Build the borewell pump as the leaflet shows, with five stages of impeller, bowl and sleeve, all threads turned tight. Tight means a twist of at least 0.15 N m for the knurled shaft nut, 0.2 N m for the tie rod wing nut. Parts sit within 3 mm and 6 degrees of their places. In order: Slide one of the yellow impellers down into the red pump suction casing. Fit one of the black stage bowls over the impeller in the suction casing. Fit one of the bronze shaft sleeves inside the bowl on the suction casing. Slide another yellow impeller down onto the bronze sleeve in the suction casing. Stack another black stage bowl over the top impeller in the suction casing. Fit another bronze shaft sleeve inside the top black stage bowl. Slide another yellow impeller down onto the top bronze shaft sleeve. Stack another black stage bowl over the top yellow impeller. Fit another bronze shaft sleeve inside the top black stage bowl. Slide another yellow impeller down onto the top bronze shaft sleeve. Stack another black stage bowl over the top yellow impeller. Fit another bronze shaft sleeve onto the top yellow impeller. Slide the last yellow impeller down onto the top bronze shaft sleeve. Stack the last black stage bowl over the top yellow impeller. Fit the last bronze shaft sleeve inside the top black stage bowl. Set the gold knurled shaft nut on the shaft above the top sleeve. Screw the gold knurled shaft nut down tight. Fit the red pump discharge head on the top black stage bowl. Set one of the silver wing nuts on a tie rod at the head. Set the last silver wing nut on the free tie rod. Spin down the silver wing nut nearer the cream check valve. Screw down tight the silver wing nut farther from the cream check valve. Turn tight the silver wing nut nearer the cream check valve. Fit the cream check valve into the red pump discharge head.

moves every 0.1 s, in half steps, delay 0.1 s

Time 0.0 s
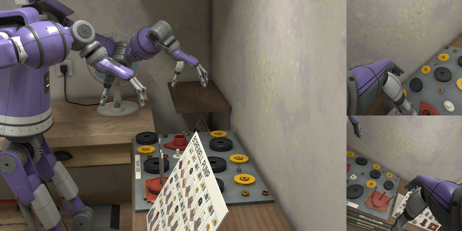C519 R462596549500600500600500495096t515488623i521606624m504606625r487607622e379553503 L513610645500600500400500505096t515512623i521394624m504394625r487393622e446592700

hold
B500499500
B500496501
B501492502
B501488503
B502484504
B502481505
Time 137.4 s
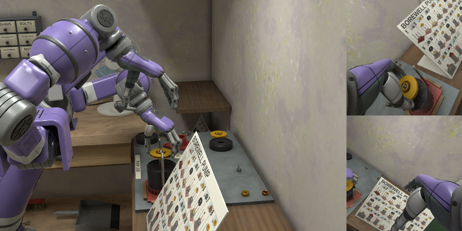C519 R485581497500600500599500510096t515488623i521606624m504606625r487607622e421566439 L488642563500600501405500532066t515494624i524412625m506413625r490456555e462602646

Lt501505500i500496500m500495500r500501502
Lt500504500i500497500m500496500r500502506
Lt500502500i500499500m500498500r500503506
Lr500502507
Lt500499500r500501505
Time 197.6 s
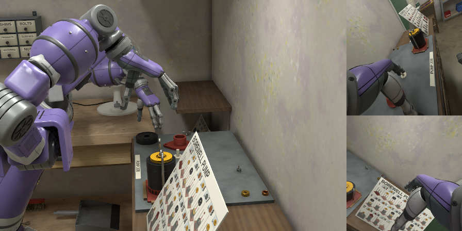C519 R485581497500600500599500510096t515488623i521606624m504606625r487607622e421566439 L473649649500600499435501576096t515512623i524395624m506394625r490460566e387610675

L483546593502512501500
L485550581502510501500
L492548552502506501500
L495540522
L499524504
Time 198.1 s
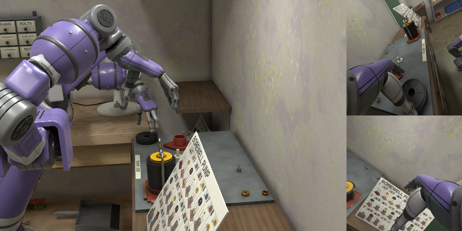C519 R485581497500600500599500510096t515488623i521606624m504606625r487607622e421566439 L469661669500600499441501581096t515512623i524395624m506394625r490460566e387610675

hold
hold
hold
L500508500502502501500
L500520500
L502528501
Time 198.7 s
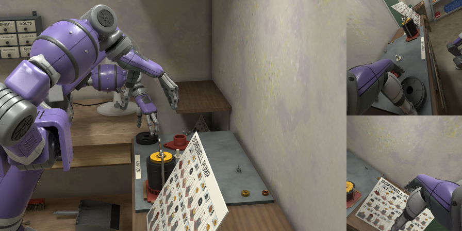C519 R485581497500600500599500510096t515488623i521606624m504606625r487607622e421566439 L469663669500600500441500581096t515512623i524395624m506394625r490460566e387610675

L502528501501500498500
L500526500
L498522499
L500512500
hold
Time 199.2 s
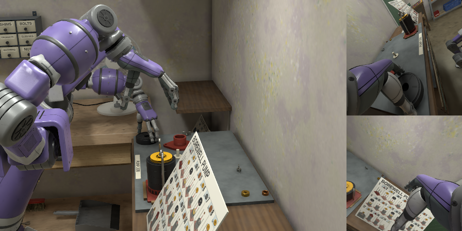C519 R485581497500600500599500510096t515488623i521606624m504606625r487607622e421566439 L469670669500600501442500581096t515512623i524395624m506394625r490460566e388610675

hold
Lt500493502i500503501m500504501
Lt500490501i500508501m500509500
Li500511501m500511500
Lt499500500i500502500m500504500
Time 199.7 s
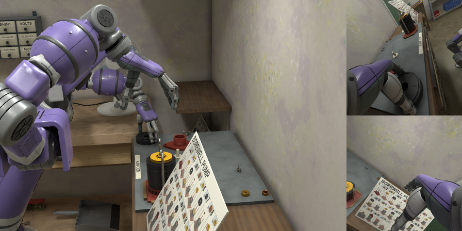C519 R485581497500600500599500510096t515488623i521606624m504606625r487607622e421566439 L469671669500600501442500581091t515506624i524400626m506400625r490460566e388610675

Lt500495501
Lt501486502i499502501m500502500r500500498
Lt501479502i499507501m500507500r500500497
Li499510502m500509500r500500497
L500498500t500482501i499512502m500511500r500500497
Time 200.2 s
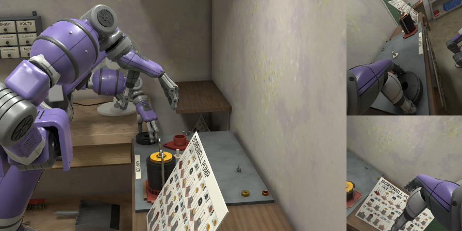C519 R485581497500600500599500510096t515488623i521606624m504606625r487607622e421566439 L469671669500600501442500581088t515503624i524400625m506400625r490460564e388610675

L500484500r500500497
L501464496r500500497
L505444477500498500500t500481502i500510502r500500497
L509432452500496500500e492500500
L512434428500496500500r500499497e496506501
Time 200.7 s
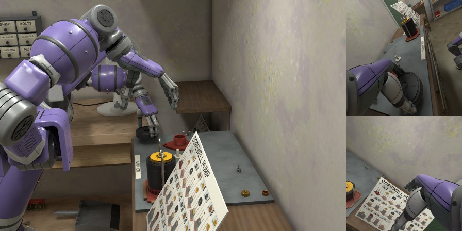C519 R485581497500600500599500510096t515488623i521606624m504606625r487607622e421566439 L470662666500600501441500581088t515504624i524401625m506401625r490460559e387610675

L515448412500494500500e506502500
L515454404500494500500
L515456406498494499500r500499499
L516454402498494499500
L517454405497494501500
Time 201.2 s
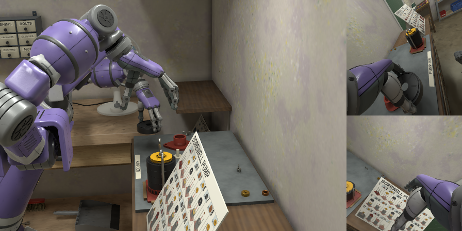C519 R485581497500600500599500510096t515488623i521606624m504606625r487607622e421566439 L474648642500600501437499577088t515504625i524401626m506401625r490458556e389610675

L517454405497494501500r500499499
L518454403500494500500
L516456402500492500500
L515458404498492499500
Re502500501 L516462402498492499500e587484490
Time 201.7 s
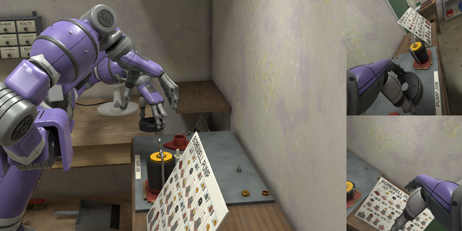C519 R485581497500600500599500510096t515488623i521606624m504606625r487607622e421566439 L479636615500600501432499573088t515504625i524401626m506401625r490457555e405609676

L519468401498492499500
L518474397500494500500
L518484397500494500500
L518492395498494499500
L518496397498494499500e595474444
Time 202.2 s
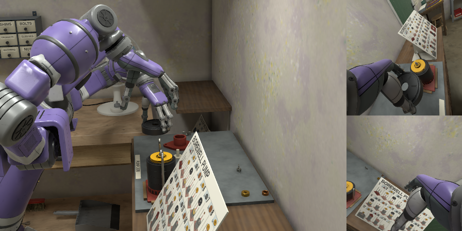C519 R485581497500600500599500510096t515488623i521606624m504606625r487607622e421566439 L483629588500600501428499569088t515504625i524401626m506401625r490457555e432605669

L516500396498494499500e591472436
L516502402498492499500e582476433
L513502424e560480443
L509502452e535486461
L502500480500498500500e516494482
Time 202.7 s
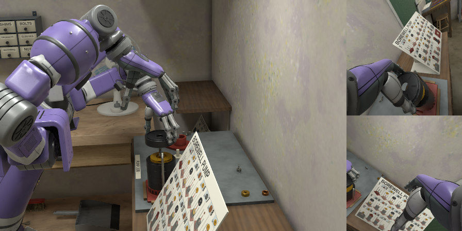C519 R485581497500600500599500510096t515488623i521606624m504606625r487607622e421566439 L487629563500600501424499565088t515504625i524401626m506401625r490457555e455598653

Le506502494
L500500500
hold
L500502500
L502512501t502481501i498510501
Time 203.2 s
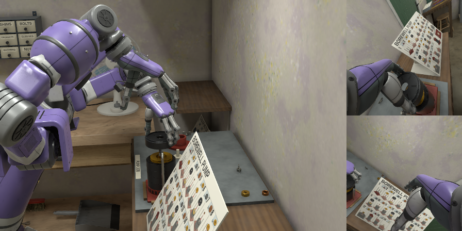C519 R485581497500600500599500510096t515488623i521606624m504606625r487607622e421566439 L488629562500600501424499564088t515504625i524401626m506401625r490457555e457598650

L504524501
L504540501
L502550501
L500544500
L500530500t499481502i499510502m501510501
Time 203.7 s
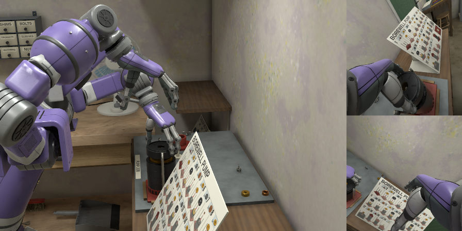C519 R485581497500600500599500510096t515488623i521606624m504606625r487607622e421566439 L488638562500600501424499565088t516504624i523401625m506401625r490457555e457602651

L500522500
L500516500
L500508500
Lt500485501i499507501m501507500
Lt500495501i500502500m500502500
Lt500501500i500499500m500499500
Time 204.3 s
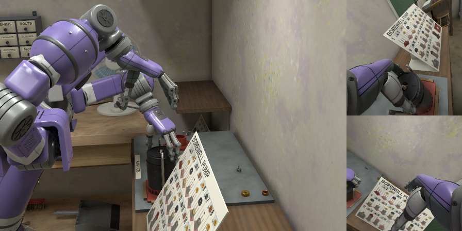C519 R485581497500600500599500510096t515488623i521606624m504606625r487607622e421566439 L488642562500600501424499564088t515504624i523401625m506401626r490457555e457605651

Lt500501500i500499500m500499500
Lt500501500i500498500m500498500
Lt500502500m500498500
Lt500506499i499498500m500495500r500501502
Li500496499m500495500r500501505
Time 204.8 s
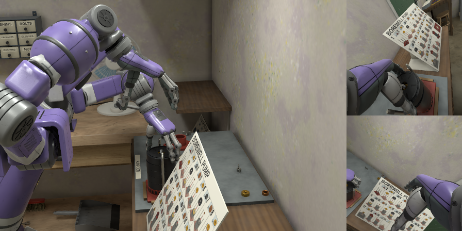C519 R485581497500600500599500510096t515488623i521606624m504606625r487607622e421566439 L488643562500600501424499565095t515508624i524398625m506398625r490457555e457606651

Lr500503506
Lr500502506
Lr500501505
Lr500500504
hold
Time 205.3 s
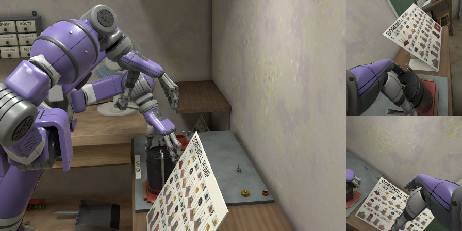C519 R485581497500600500599500510096t515488623i521606624m504606625r487607622e421566439 L488643562500600501424499565096t515513623i524394624m506394625r490460564e457606651

hold
Lt500494502i500510502m500505500r500500501
Lt500489502m500511500
Lt500489501i500508501m500511500
Lt500501500i500499500m500505500
Lt500496501i500502500m500501500
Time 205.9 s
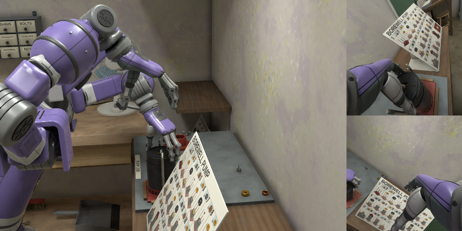C519 R485581497500600500599500510096t515488623i521606624m504606625r487607622e421566439 L488643562500600501424499565091t515507624i524401625m506402625r490460566e457606651

Lt500488503i500506501m500504500r500500498
Lt500478503i499509501m500507500r500500497
Li499509502r500500497
Li499510502m500509500r500500497
L499500502t501483502i499511502m500510500r500500497
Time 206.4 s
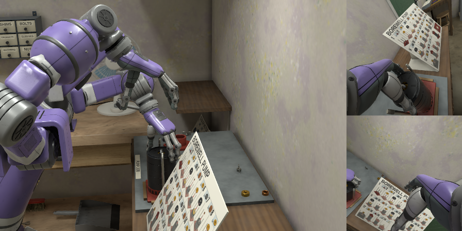C519 R485581497500600500599500510096t515488623i521606624m504606625r487607622e421566439 L488643562500600501424499565089t515505625i524401625m506401625r490460564e457606651

L497500503r500500497
L497500501
Lt500492501i500506501m500505500
Lt499500500i500499500m500499500r500500501
Lt500501500r500500502
Lt500501500i500498500m500498500
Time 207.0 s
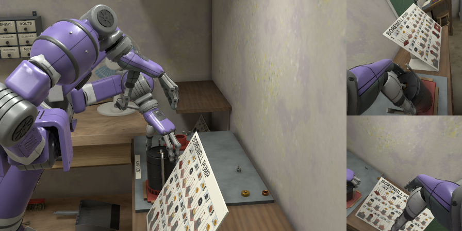C519 R485581497500600500599500510096t515488623i521606624m504606625r487607622e421566439 L488643562500600501424499565092t515507624i524400625m506400625r490460560e457606652

Lt500501500i500498500m500498500
Lt500501500i500498500m500497500
Lt500504499i500496499m500495500r500500502
Lr500500503
Lr500500503
Lr500500502
